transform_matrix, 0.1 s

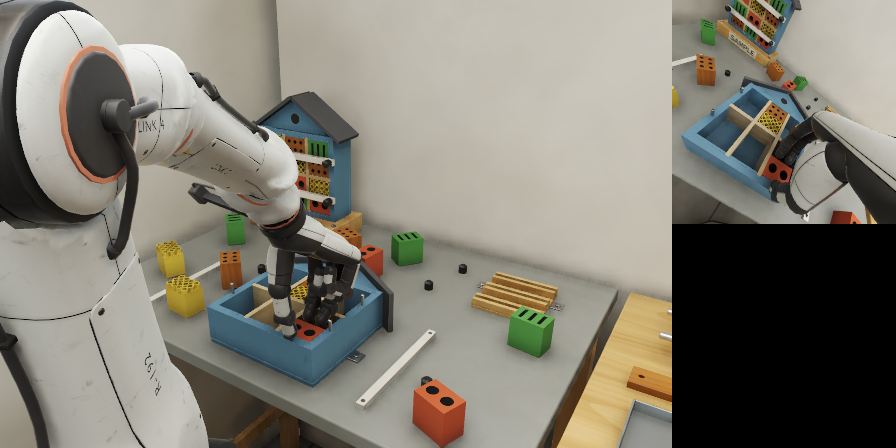R 402 234 906, -11 -1 -99, 97 19 -11, 40, tips 21 37 176, 33 98 178, 9 98 178, -15 61 79, -31 60 73. Base. Camera -73 -354 1384, 63 67 -39, 73 -69 -2
matrix: -0.194 0.975 -0.112 0.402 0.981 0.193 -0.014 0.234 0.008 -0.113 -0.994 0.906; gripper: 0.040; thumb: 0.021 0.037 0.176; index: 0.033 0.098 0.178; middle: 0.009 0.098 0.178; ring: -0.015 0.061 0.079; little: -0.031 0.060 0.073
base: 0.000 0.000 0.000

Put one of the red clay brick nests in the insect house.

matrix: -0.193 0.975 -0.111 0.401 0.981 0.193 -0.015 0.233 0.006 -0.111 -0.994 0.905; gripper: 0.062; thumb: 0.021 0.022 0.177; index: 0.033 0.108 0.178; middle: 0.009 0.109 0.178; ring: -0.014 0.059 0.085; little: -0.032 0.058 0.078
